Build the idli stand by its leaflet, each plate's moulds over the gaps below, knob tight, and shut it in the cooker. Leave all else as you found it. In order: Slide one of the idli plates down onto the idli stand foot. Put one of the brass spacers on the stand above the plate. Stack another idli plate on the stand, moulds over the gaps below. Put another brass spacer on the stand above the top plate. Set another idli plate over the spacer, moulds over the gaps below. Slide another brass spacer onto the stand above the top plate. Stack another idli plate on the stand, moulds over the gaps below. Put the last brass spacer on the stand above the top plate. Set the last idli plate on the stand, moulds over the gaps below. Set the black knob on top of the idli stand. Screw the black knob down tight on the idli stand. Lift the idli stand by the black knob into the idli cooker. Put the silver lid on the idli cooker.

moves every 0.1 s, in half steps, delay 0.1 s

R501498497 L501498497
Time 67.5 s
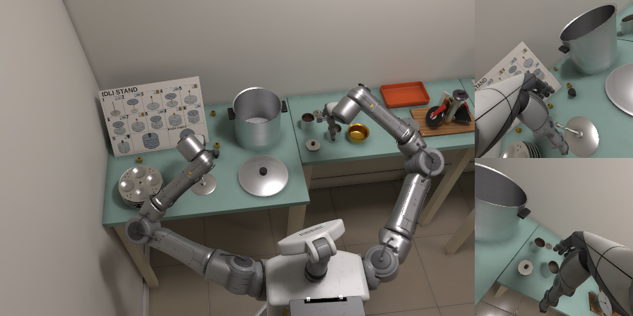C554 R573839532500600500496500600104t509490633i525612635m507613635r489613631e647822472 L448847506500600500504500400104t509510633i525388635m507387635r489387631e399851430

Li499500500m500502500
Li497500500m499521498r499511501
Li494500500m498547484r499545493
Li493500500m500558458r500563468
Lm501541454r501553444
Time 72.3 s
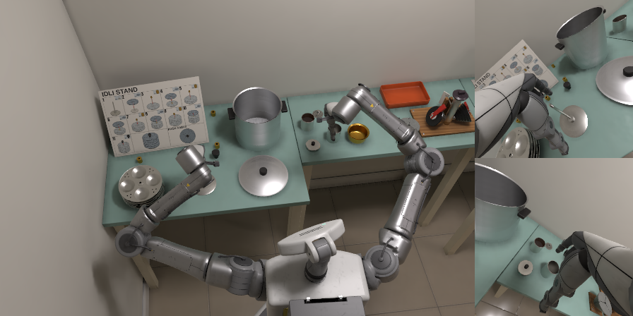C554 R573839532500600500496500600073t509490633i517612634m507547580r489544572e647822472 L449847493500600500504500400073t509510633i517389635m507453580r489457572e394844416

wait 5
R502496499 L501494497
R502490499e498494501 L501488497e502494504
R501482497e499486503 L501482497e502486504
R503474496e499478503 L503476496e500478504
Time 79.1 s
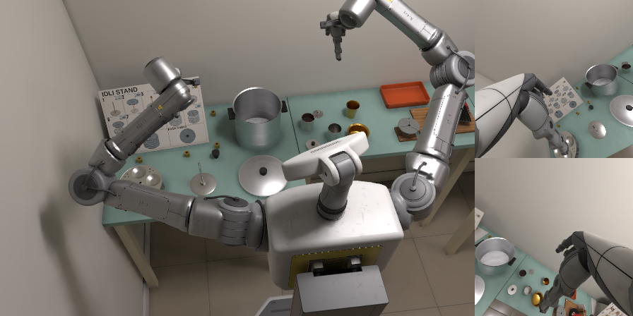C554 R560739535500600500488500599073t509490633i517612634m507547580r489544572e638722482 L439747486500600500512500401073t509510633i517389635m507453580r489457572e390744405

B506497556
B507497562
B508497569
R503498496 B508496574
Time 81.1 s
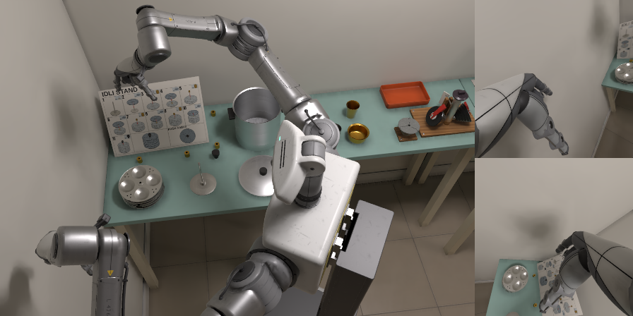C554 R407739484500600500409500541073t509490633i517612634m507547580r489544572e494722524 L387747355500600500591500459073t509510633i517389635m507453580r489457572e432744272

B503499527
B502499518
hold
hold
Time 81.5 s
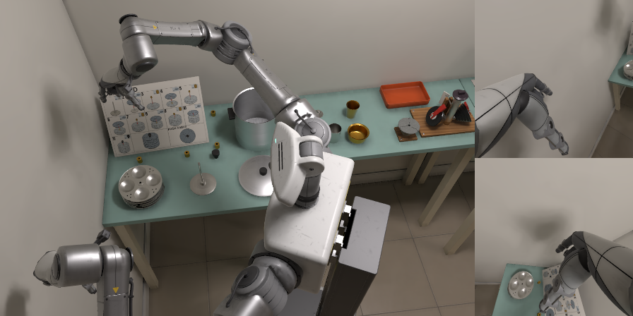C554 R401739477500600500406500535073t509490633i517612634m507547580r489544572e486722522 L389747347500600500594500465073t509510633i517389635m507453580r489457572e438744267

hold
hold
hold
hold
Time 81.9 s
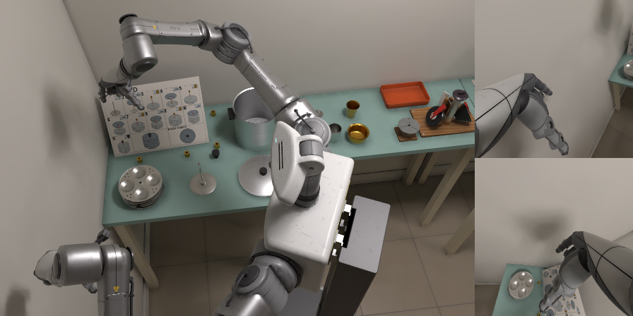C554 R401739477500600500407500535073t509490633i517612634m507547580r489544572e485722521 L389747347500600500594500465073t509510633i517389635m507453580r489457572e438744267

hold
hold
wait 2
R504500500498500501500
R500502496495500503500
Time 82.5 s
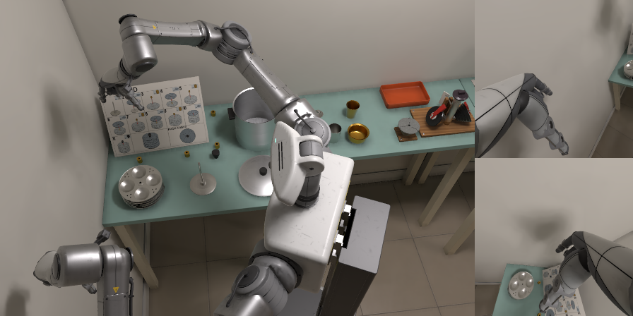C554 R401739477500600500407500535073t509490633i517612634m507547580r489544572e485723521 L389747347500600500594500465073t509510633i517389635m507453580r489457572e438744267

R496508487489500505500
R491514473482502509500
R489518463472502511500e496524506
R485520452462502514500e501530511
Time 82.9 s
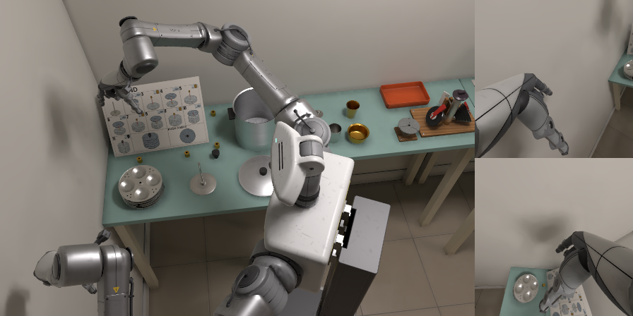C554 R399741473496599491407500536073t509490633i517612634m507547580r489544572e485726522 L389747347500600500594500465073t509510633i517389635m507453580r489457572e438744267

R485520443454504516500e499540512
R488518430445504516500e501552515
R491514422434506515500e501558515
R497506417421508512500e507562519
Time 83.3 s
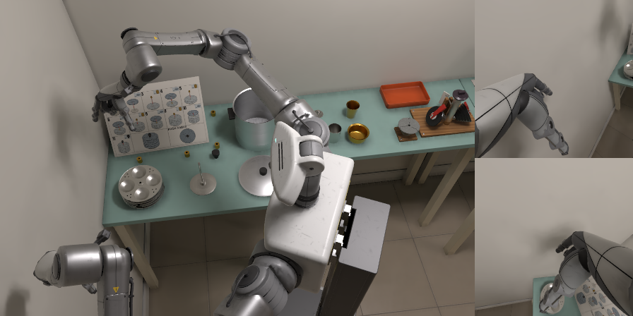C554 R395745459486590459408503538073t509490633i517612634m507547580r489544572e485735525 L389747347500600500594500465073t509510633i517389635m507453580r489457572e438744267

R503494416410510507500e510570520
R512480420401510502500e511578519
R521466429391510496500e516584519
R529452446381510489500e522584518
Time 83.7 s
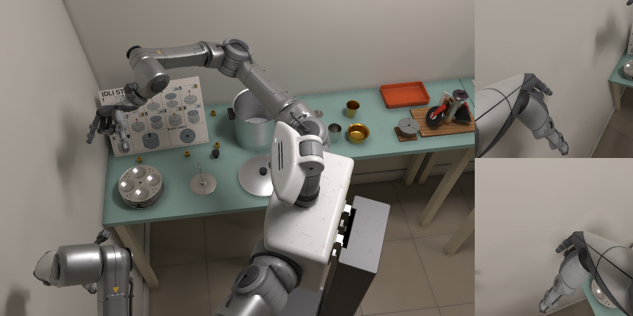C554 R395743442479556420410520538073t509490633i517612634m507547580r489544572e487744528 L388747347500600500594500465073t509510633i517389635m507453580r489457572e438744267

R535438467373508482500e526592516
R539430494365506475500e532594515
R541428524360504469500e538598515
R542430558355500464500e543598510
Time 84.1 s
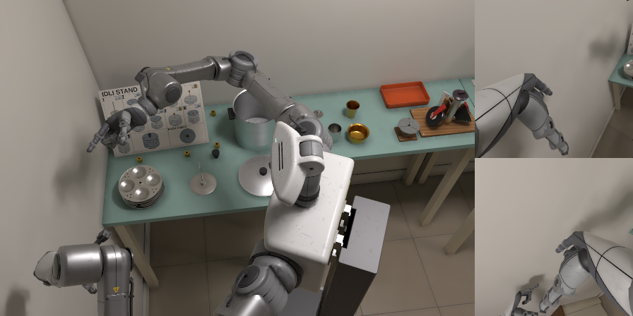C554 R401726434473469409418557505073t509490633i517612634m507547580r489544572e494764532 L388747347500600500594500465073t509510633i517389635m507453580r489457572e438744267

R543442588351494464500e547602506
R539452612349490465500e544602499
R522448618348486472500e512600479
R489438610353486478500e465590455
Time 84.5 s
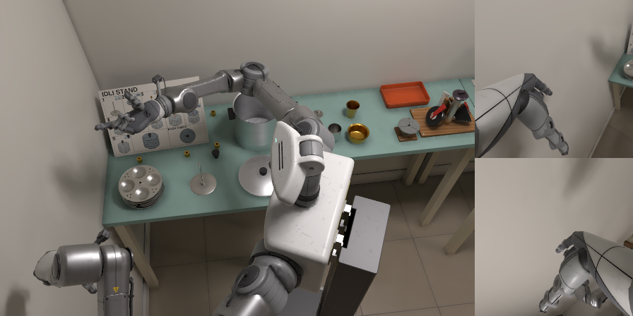C554 R408712455458413474435549442074t509490633i517612634m507547580r489544572e503780534 L389747347500600500594500465073t509510633i517389635m507453580r489457572e438744267

R452450597362488478500e424572431
R423490578373492469500e409558420
R407536557383496457500e409546415
R404580527395496445500e415538413
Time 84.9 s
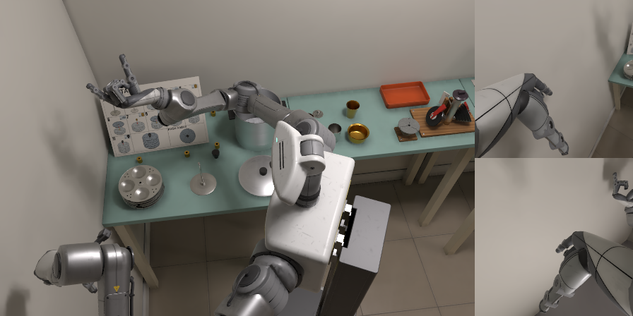C554 R399705475445427540444497417074t509490633i517612634m507547580r489544572e492789524 L389747347500600500594500465073t509510633i517389635m507453580r489457572e438744267

R410612493407492434500e421530412
R423640462419490426500e431528414
R442682464425492419500e457538425
R471740505424500413500
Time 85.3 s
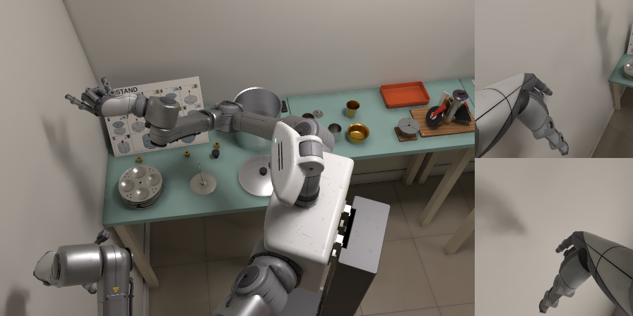C554 R379729477425494565439469427074t509490633i517612634m507547580r489544572e477795507 L389747347500600500594500465073t509510633i517389635m507453580r489457572e438744267

R507780550418510411500
R540772572412520421500
R559734569410528435500e568578493
R566694557415532446500e565562497
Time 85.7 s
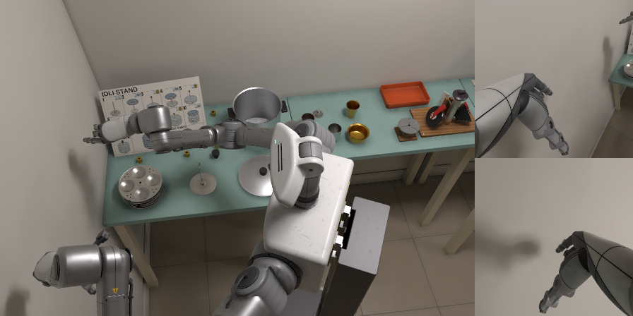C554 R380790484452575545416475451074t509490633i517612634m507547580r489544572e487816500 L388747347500600500594500465073t509510633i517389635m507453580r489457572e438744267

R568660543423532453500e562550499
R568634529432528457500e555544495
R564608522445526465500e547536495
R557584516456522470500e538528497
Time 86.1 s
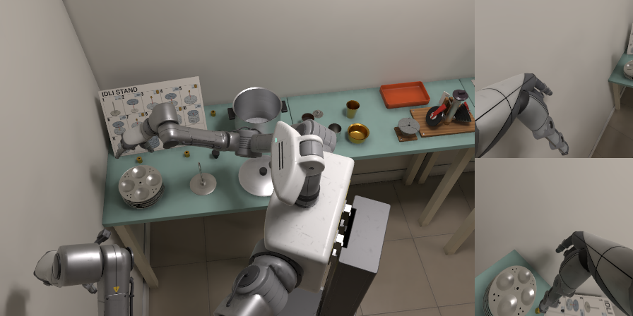C554 R393821490483598509404485478074t509490633i517612634m507547580r489544572e497824500 L389747347500600500594500465073t509510633i517389635m507453580r489457572e438744267

R546560511467518478500e530520497
R533540508477512485500e519512497
R521522506487508491500
R510508502
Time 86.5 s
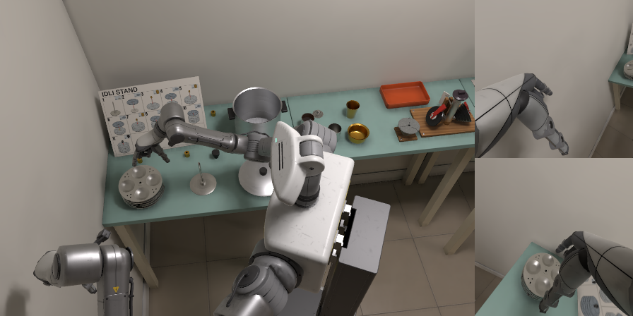C554 R403836491500599484400499494074t509490633i517612634m507547580r489544572e505829499 L389747347500600500594500465073t509510633i517389635m507453580r489457572e438744267

hold
hold
hold
hold
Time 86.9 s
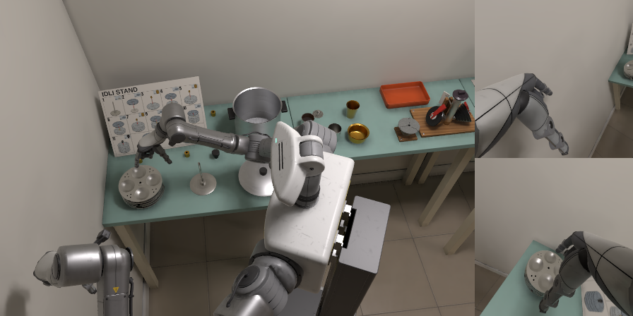C554 R404836491500599483400500495074t509490633i517612634m507547580r489544572e505829499 L389747347500600500594500465073t509510633i517389635m507453580r489457572e438744267

hold
R505496502
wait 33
R495508512t500503500i499496501 L504508513500498500500t500497501i499501500
R485518523t501506501i500491502 L504522527t501494501i499504501
